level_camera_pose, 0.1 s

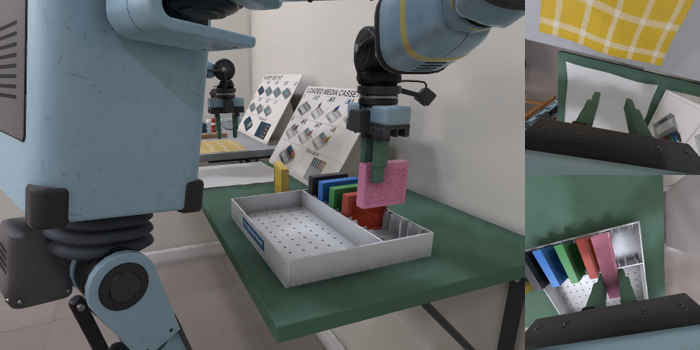R 192 171 623, -1 100 0, 34 0 -94, 19. L -121 194 1218, 0 100 -1, 94 0 34, 44. Base. Camera 308, 0 27 96, 100 1 0
R548543406499600500534500406019 L470549554500600499594500534044 B500500500

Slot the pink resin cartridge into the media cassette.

R548549406499600500534501406000 L470549555
